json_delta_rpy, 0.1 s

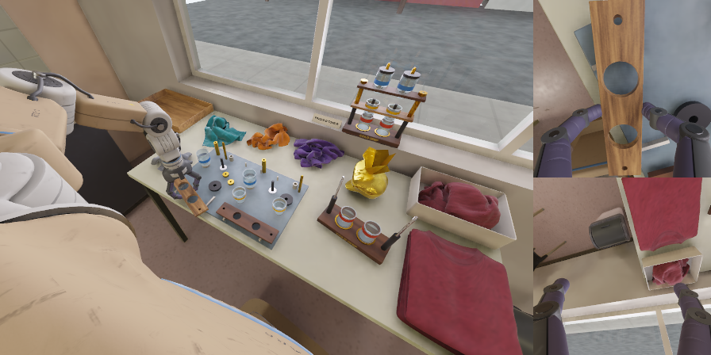R 460 -429 371, 40 -10 -91, 26 97 0, 126, tips 0 -74 146, 0 74 147. L 290 555 35, 0 0 -100, 97 -25 0, 44, tips 0 30 145, 0 -30 146. Base. Head 36 48. Camera 90 47 627, 54 39 -74, 59 -81 0

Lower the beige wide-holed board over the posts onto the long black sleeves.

{"left": {"position": {"x": -0.1, "y": 0.0, "z": 11.5}, "grip": 0.23}}
